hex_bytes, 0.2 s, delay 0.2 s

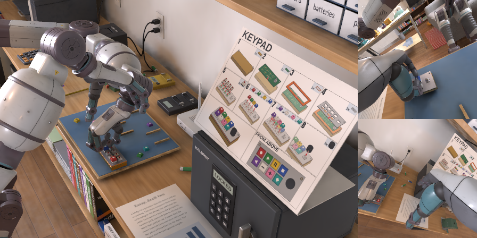R -163 678 1009, 0 100 0, 92 0 40, 119, tips 21 -14 152, 30 130 154, 6 130 155. L -237 960 1192, -2 100 0, 79 2 62, 3, tips 24 -40 133, 27 -72 136, 9 -55 82. Camera 1018, 1 57 82, 100 -1 0

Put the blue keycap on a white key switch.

7FF8008008008008000008008008008008008008008008007FF800800800800800FFF8008008008027F4802800800800
